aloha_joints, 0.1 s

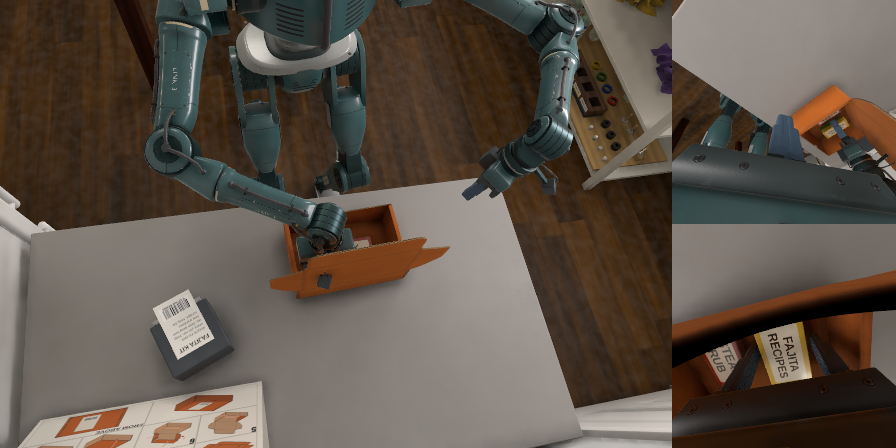R joints 69 22 -83 78 69 -82 60, 521 -84 28, 5 2 -100, -7 -100 -2, 70. L joints 70 55 -66 93 97 -86 70, 484 236 156, -2 -37 -93, 56 -78 30, 0. Torso joints 417. Base. Camera 814 -226 1035, -35 18 -92, 27 96 8
[1.217, 0.953, -1.151, 1.631, 1.698, -1.497, 1.217, 0.00, 1.205, 0.377, -1.448, 1.358, 1.212, -1.440, 1.046, 0.64, 0.417, 0.000, 0.000, 0.000]

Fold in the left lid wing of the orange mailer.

[1.203, 0.878, -1.122, 1.454, 1.854, -1.504, 1.320, 0.00, 1.202, 0.356, -1.444, 1.305, 1.230, -1.445, 1.013, 0.64, 0.416, 0.000, 0.000, 0.000]
